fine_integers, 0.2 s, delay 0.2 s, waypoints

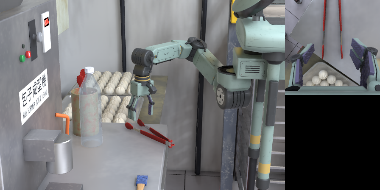R 597 -17 77, 2 -2 -100, 73 68 0, 84. Camera 406 1840 763, 10 -95 -31, -100 -10 0
59662,-1701,7746,12394,28568,-120,8404

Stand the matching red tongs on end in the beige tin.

59630,-1690,4570,12386,28572,-119,8402
